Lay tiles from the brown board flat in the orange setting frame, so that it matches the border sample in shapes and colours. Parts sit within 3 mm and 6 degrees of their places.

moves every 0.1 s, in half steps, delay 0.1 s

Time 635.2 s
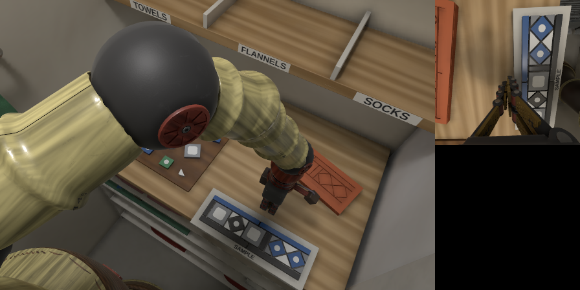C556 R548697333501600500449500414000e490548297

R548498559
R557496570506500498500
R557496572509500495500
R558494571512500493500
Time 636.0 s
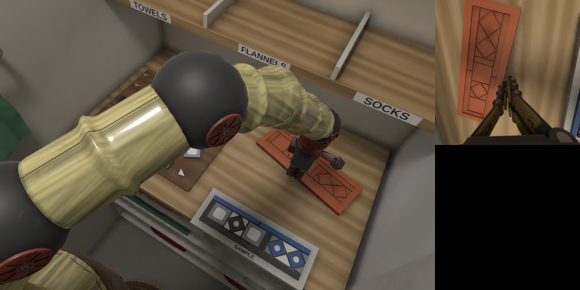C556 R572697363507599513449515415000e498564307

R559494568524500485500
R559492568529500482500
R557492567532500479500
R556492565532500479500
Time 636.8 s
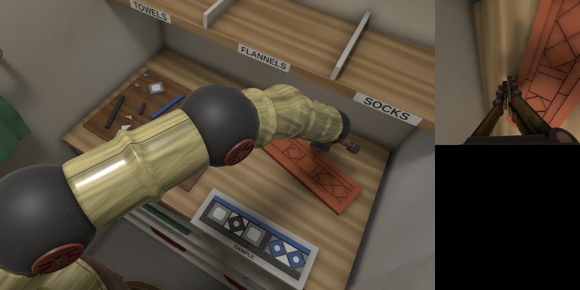C556 R595697390528584547457554428000e503579309

R512494511509502492500
hold
R499496498503500497500
hold
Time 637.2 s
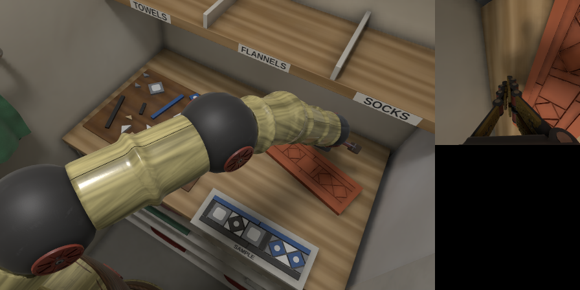C556 R597696392531581550458559431000e503580308

hold
R498508501495500504500
R498522504489500506500
R498532504489500506500
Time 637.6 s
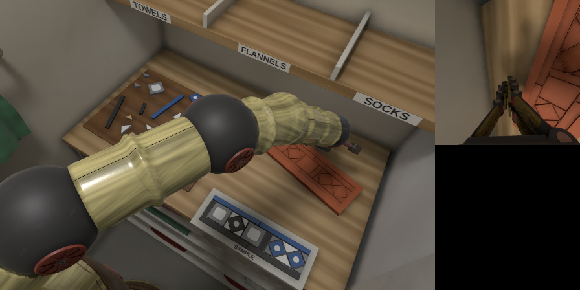C556 R597699392528583547457555429000e504583310

R498528501491500505500
R499518498493500504500
R496510495
R492504491497500503500
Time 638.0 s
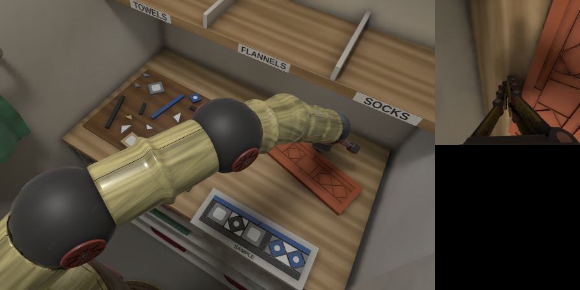C556 R598705392526587543456550426000e506587312

R490498488497500503500
R490494488496500501500
R489496486496500501500
R485496481495500504500
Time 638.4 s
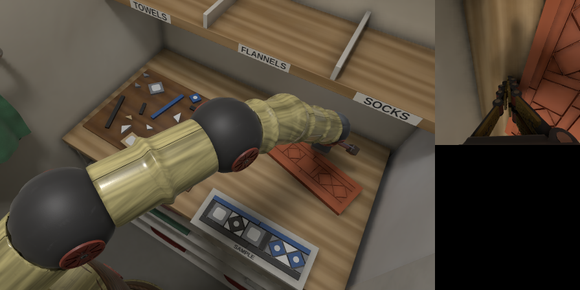C556 R596705390525588541455547424000e506586312

R480496472494500505500
R468498451488500507500
R454500434483500511500
R449500425479500512500
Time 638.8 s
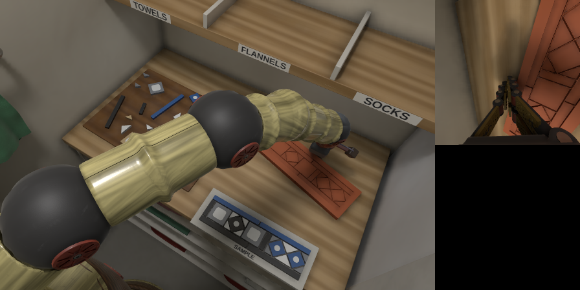C556 R591705382521592534452540422000e505579310

R448500424476498515500
R450500427474498516500
R453498433474500516500
R459498443477500513500
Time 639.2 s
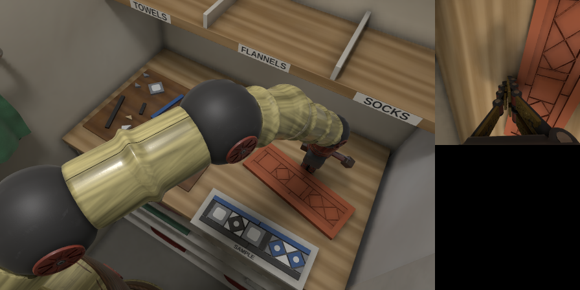C556 R581705367511598517449520416000e503573308

R468498454480500511500
R479496471486500509500
R487496485
R495488497
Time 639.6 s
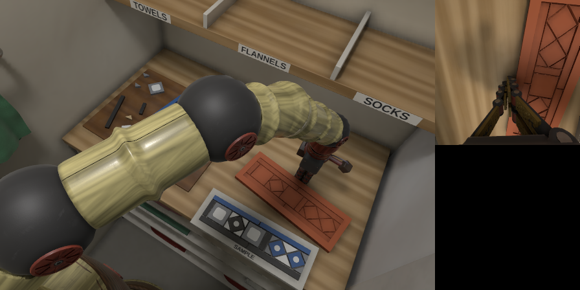C556 R577705360505600508448509415000e503572308

R498476501502498499500
R498458501503498497500
R500448503503500497500
R498464501
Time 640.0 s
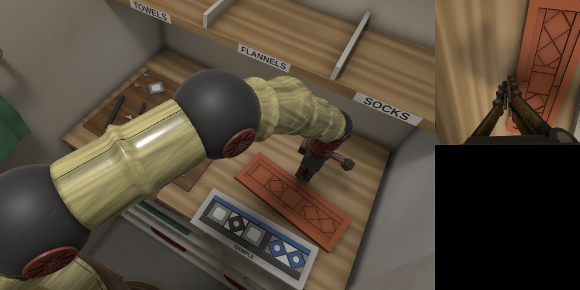C556 R577698360506599509449511415000e501567306

hold
R498498501500500500500
hold
R496496501
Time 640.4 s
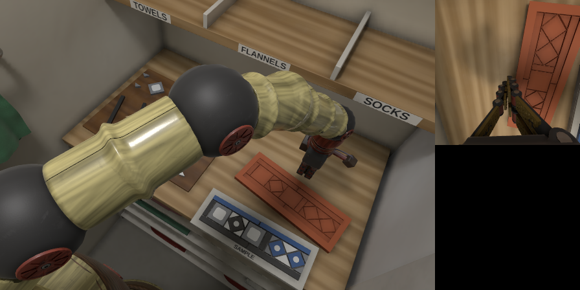C556 R577697361506599509449511415000e501567306

R483498511502500499500
R469500525503500497500
R453498546505500496500
R438496561508500494500
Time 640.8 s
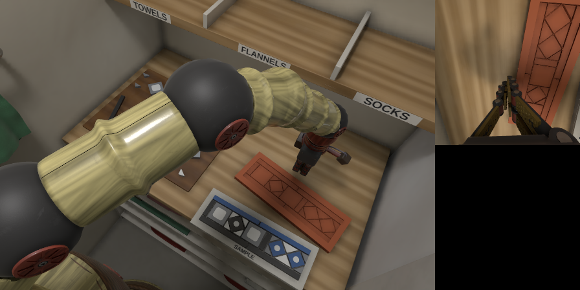C556 R572698366507599511449513415000e498565309

R429496571509500492500
R426496574511502494500
R427498575511502494500
R429498574511500494500
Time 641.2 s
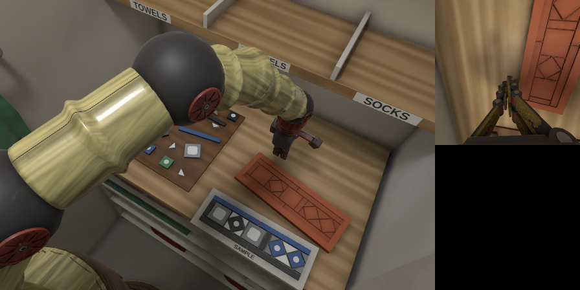C556 R557698382512598518449522417000e489561315

R429500574511500494500
R427498575511500494500
R426498574512500496500
R429496574512500496500
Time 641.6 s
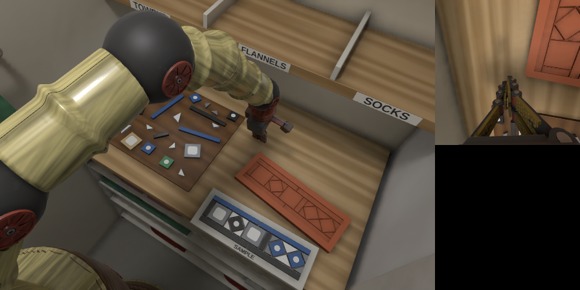C556 R542698398517595525450530419000e479560322

R429496574511502494500
R429498574511502494500
R429498574511500494500
R429496574511500494500
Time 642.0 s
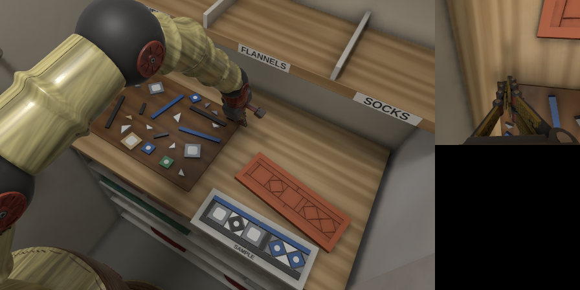C556 R526699415521592532451538422000e470560329

R429496574510500497500
R427496572510500497500
R430496573509500495500
R429494574509500495500
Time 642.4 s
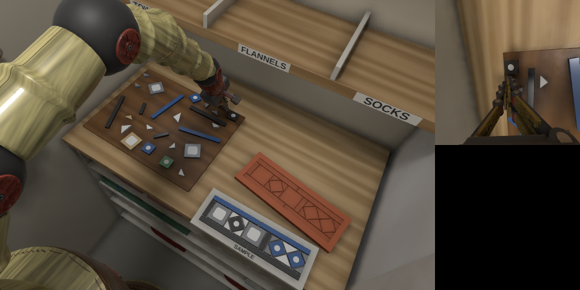C556 R511698431524589538452545424000e460563336

R429496574509500495500
R430496573511500494500
R430496570511500494500
R434494567511500494500
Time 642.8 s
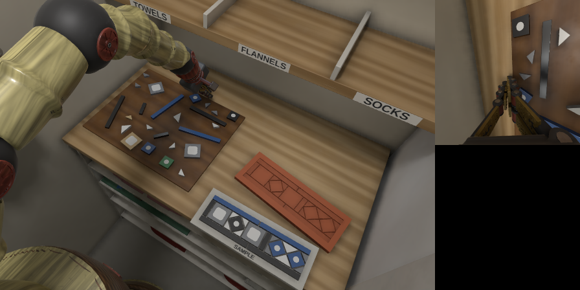C556 R496699447528586543454552428000e450569342

R443494557511500494500
R456496544509500495500
R472496528
R485496513
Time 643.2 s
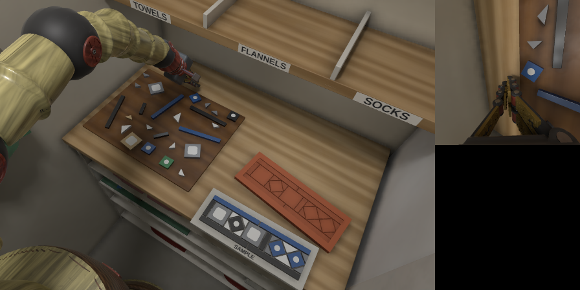C556 R486698458531582547456557430000e443575344

R494496502503498500500
hold
hold
hold
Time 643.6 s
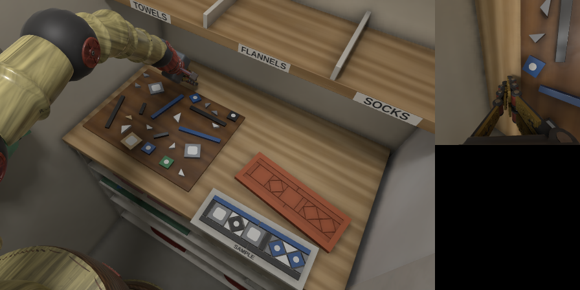C556 R485698459531582548457557431000e443576344

hold
hold
R502496496
R503496495
R503496495
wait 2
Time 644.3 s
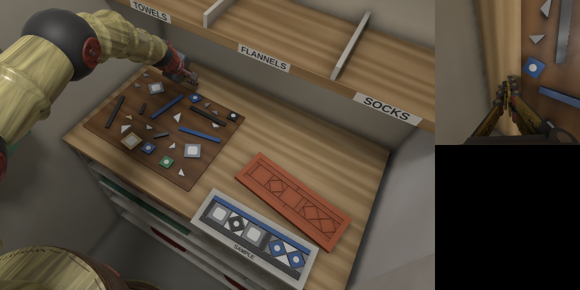C556 R486698458531582548457557431000e443576344

R503508500497500503500
R507522505494502505500
R505530503492502506500
R503528500491500505500
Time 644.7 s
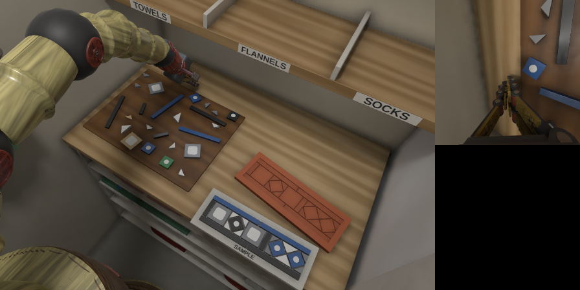C556 R487702459529584546455554429000e445579348

R500520497
R499516496497500503500
R499514496
R500518497
